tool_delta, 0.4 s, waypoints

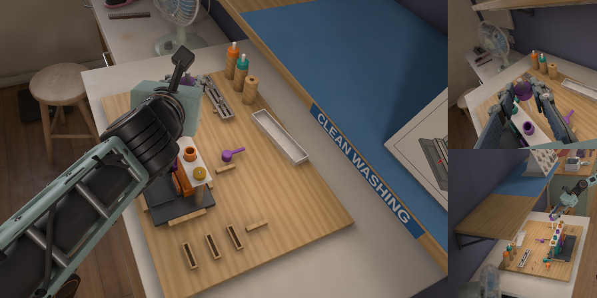R -38 412 488, 12 43 90, 99 -1 -13, 32. Base. Camera 671, 6 78 62, 100 -8 0

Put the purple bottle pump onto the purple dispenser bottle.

R490484474503501499492 B500500500
